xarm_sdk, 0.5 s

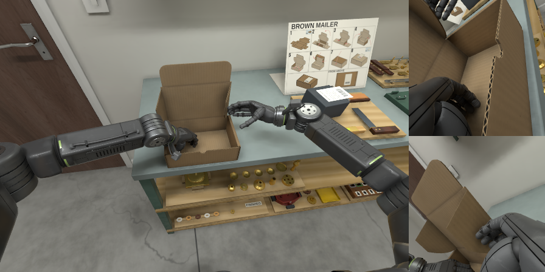R 543 -169 143, -23 96 -18, 97 24 0, 71, tips 12 -3 105, 17 81 105, 3 80 105, -10 82 102, -23 82 89. L 532 -4 15, 5 2 -100, -63 78 -1, 54, tips 11 -5 104, 17 -71 105, 3 -72 105, -10 -73 102, -23 -75 92. Base. Head -8 49. Camera 127 -13 544, 65 -9 -75, -13 -99 0
right.set_servo_cartesian([542.6, -169.5, 142.8, 179.8, -79.9, 103.9])
right.set_gripper_position(749)
right.move_thumb(12.1, -2.7, 104.7)
right.move_index(16.7, 81.2, 104.9)
right.move_middle(3.5, 80.4, 104.9)
right.move_ring(-10.2, 81.6, 101.8)
right.move_little(-23.4, 81.7, 89.1)
left.set_servo_cartesian([531.9, -4.1, 14.5, -179.3, 3.0, -141.0])
left.set_gripper_position(572)
left.move_thumb(10.9, -4.8, 104.0)
left.move_index(17.1, -71.5, 105.1)
left.move_middle(3.5, -72.0, 105.1)
left.move_ring(-10.5, -72.7, 101.8)
left.move_little(-23.3, -74.6, 91.9)
base.move(0.0, 0.0, 0.0)
head.move(-7.7, 48.7)

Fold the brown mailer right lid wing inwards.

right.set_servo_cartesian([549.4, -164.3, 144.5, 180.6, -79.9, 105.2])
right.set_gripper_position(754)
right.move_thumb(12.1, -2.7, 104.8)
right.move_index(17.8, 80.8, 105.4)
right.move_middle(3.4, 82.1, 105.0)
right.move_ring(-10.3, 82.1, 102.0)
right.move_little(-23.5, 82.0, 88.9)
left.set_servo_cartesian([532.2, -1.5, 1.8, -179.0, 2.9, -140.9])
left.set_gripper_position(545)
left.move_thumb(13.1, -7.4, 104.2)
left.move_index(17.5, -70.8, 105.4)
left.move_middle(3.5, -72.1, 105.2)
left.move_ring(-10.5, -72.6, 101.8)
left.move_little(-23.3, -74.8, 92.1)
